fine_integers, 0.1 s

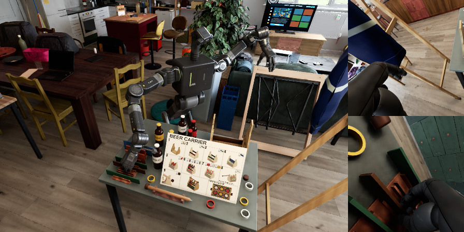R 416 -664 36, -48 -12 -87, 68 -68 -28, 3, tips 16 38 125, 24 58 125, 6 54 125, -10 40 60, -21 39 54. L 337 355 460, 0 0 -100, -100 0 0, 96, tips 15 12 123, 24 -105 124, 6 -106 125, -10 -40 66, -21 -39 60. Base. Camera 1252 -785 993, -73 36 -59, 44 90 1
41588,-66422,3612,-26962,-12120,7731,334,1550,3759,12472,2393,5767,12498,619,5418,12484,-958,4021,6011,-2053,3908,5391,33688,35467,46013,-22216,22187,8,9600,1507,1229,12299,2391,-10538,12435,609,-10616,12530,-967,-4043,6640,-2135,-3878,5999,0,0,0

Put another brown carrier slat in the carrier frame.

41610,-66395,4302,-26931,-12124,7749,0,1626,4912,12090,2313,5257,12326,589,5032,12286,-971,4044,5853,-1978,3881,5380,33713,35454,46012,-22223,22195,5,9600,1501,1197,12309,2311,-10565,12424,614,-10617,12530,-964,-4061,6632,-2144,-3946,5940,-9,-4,-1
